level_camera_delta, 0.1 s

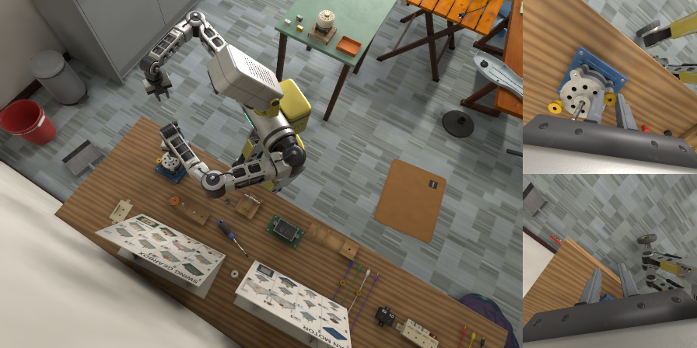R -419 1233 870, 0 100 0, 91 0 41, 30. L -326 1296 601, 0 100 0, 98 0 -18, 21. Base. Camera 1394, 3 93 37, 100 -3 0

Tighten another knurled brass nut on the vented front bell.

L500500500500559500479 B500500500
